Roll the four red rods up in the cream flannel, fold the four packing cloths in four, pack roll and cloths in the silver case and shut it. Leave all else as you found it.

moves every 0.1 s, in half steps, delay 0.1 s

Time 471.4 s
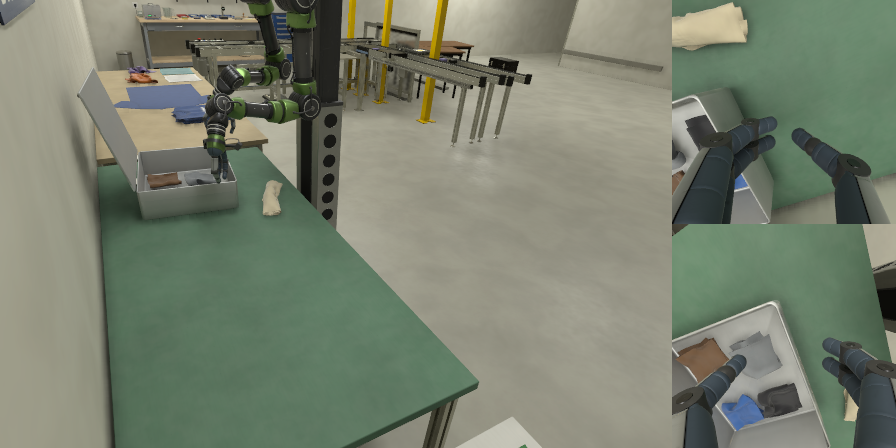C530 R374649700500600500599500512083t500449646i512550647m488550646e430596779 L403651581500600500497500400016t500517646i512484647m488484647e472604652

hold
B500501500
B498505500
B495514500
B492525500
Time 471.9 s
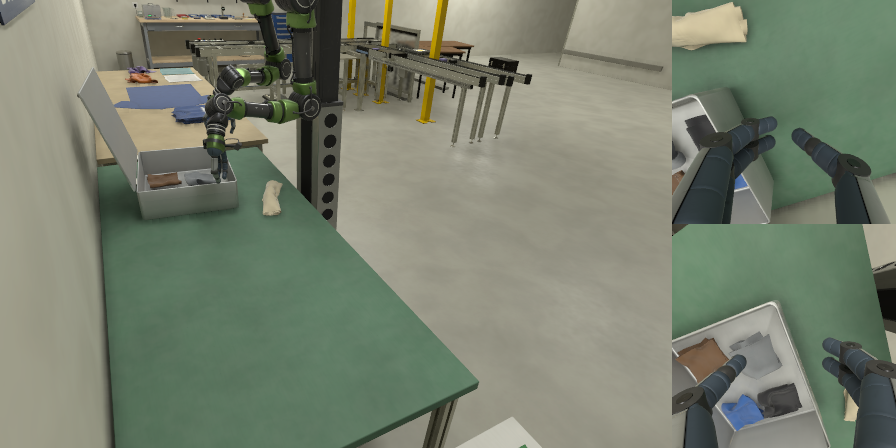C530 R375649700500600500599500512083t500449646i512550647m488550646e432596778 L404651581500600500497500400016t500517646i512484647m488484647e474604650

B489535500
B486543500
R507498493 B483550500
B481555500
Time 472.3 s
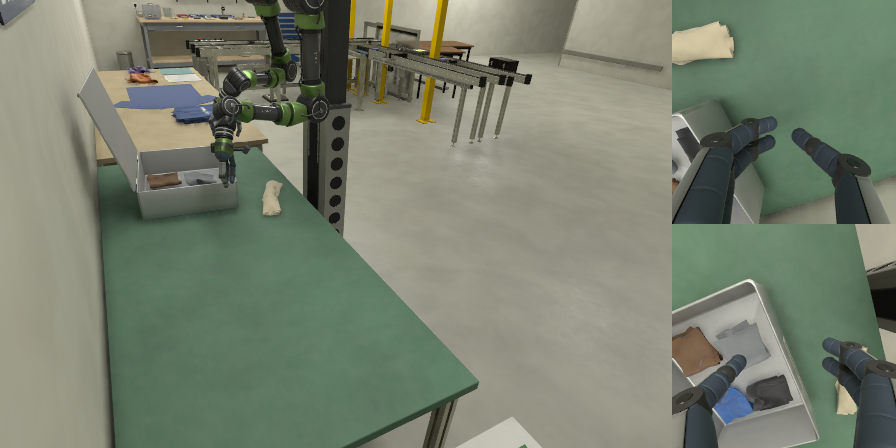C530 R387649688500600500599500512083t500449646i512550647m488550646e445596765 L416651569500600500497500400016t500517646i512484647m488484647e487604637

B480559500
L501498503 B480562500
B479563500
B479563500
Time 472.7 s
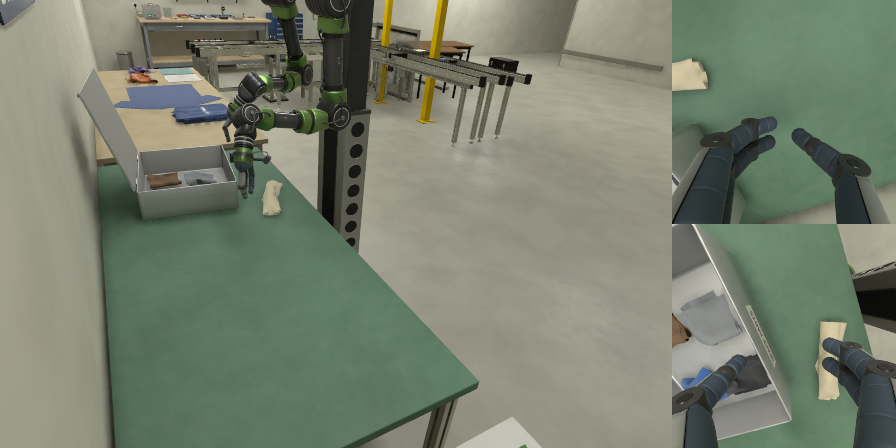C530 R408649669500600500599500512083t500449646i512550647m488550646e466596745 L437651550500600500497500400016t500517646i512484647m488484647e508604617

B480560500
B482556500
B483550500
B485544500
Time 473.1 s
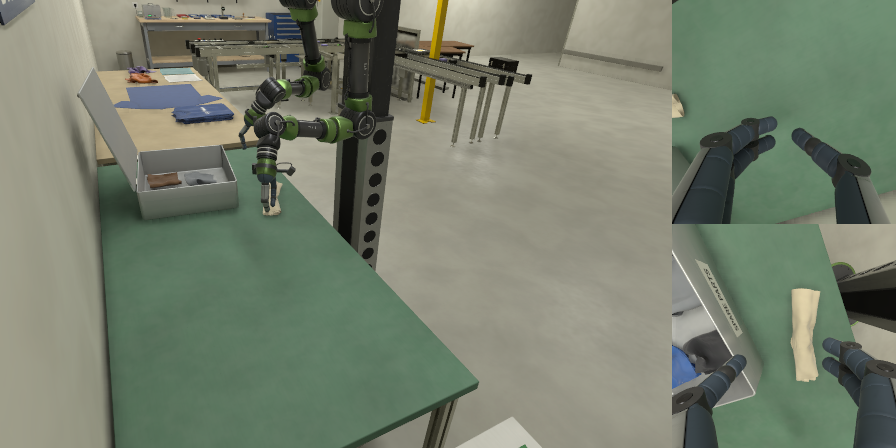C530 R428649649500600500599500512083t500449646i512550647m488550646e485596727 L457651530500600500497500400016t500517646i512484647m488484647e527604599

B488536500
B492526500
B495516500
hold
